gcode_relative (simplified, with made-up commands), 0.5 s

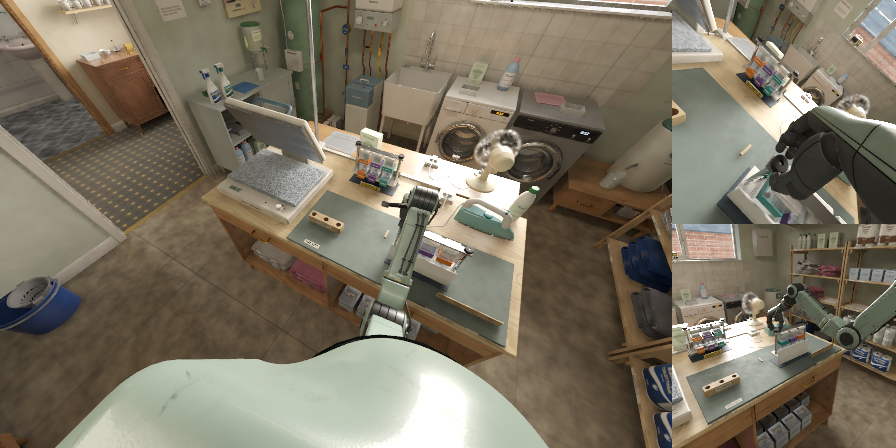R 722 125 256, 0 -1 -100, 97 23 0, 33, tips 19 30 149, 31 82 150, 8 83 150, -13 48 79. Base. Camera 94 40 944, 54 33 -78, 53 -85 0

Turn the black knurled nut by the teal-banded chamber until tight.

G91 G1 X-0.3 Y0.9 Z-0.1 A-0.1 B-0.3 C41.9 S33.5
